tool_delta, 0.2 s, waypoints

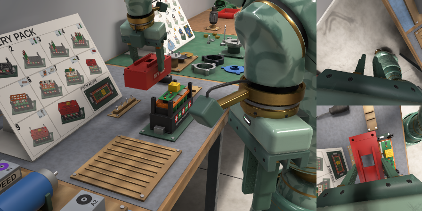R -28 308 926, 12 96 24, 90 0 -43, 66. L 124 291 360, 0 100 0, -19 0 98, 21. Base. Camera 467, 0 42 91, 100 0 0

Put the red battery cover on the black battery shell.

R503532501500500500490 L500500500500500501500 B500500500
